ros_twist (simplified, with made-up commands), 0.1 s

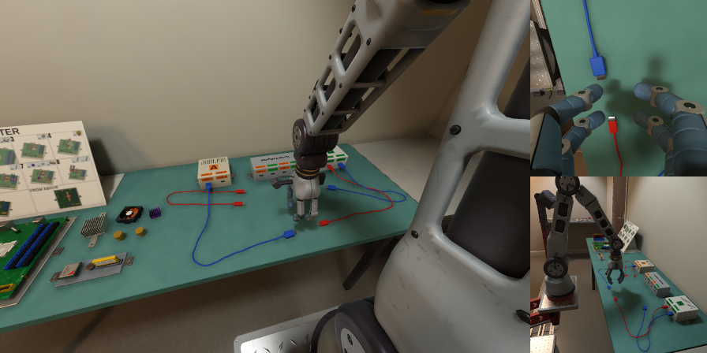R 644 -12 81, 2 0 -100, 100 -4 2, 34, tips 18 -25 147, 18 25 147, -18 25 147, -18 -25 147. Base. Head -13 40. Camera 320 171 514, 75 -18 -64, -23 -97 0

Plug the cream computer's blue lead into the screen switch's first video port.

twist: {linear: {x: -0.100, y: 0.153, z: -0.034}, angular: {x: 0.04, y: 0.07, z: 0.41}}
gripper: {position: 0.033}
thumb: {thumb_x: 0.000, thumb_y: 0.000, thumb_z: 0.000}
index: {index_x: 0.000, index_y: 0.000, index_z: 0.000}
middle: {middle_x: 0.000, middle_y: 0.000, middle_z: 0.000}
ring: {ring_x: 0.000, ring_y: 0.000, ring_z: 0.000}
cmd_vel: {linear: {x: 0.000, y: 0.000}, angular: {z: 0.00}}
head: {pan: 0.00, tilt: 0.00}
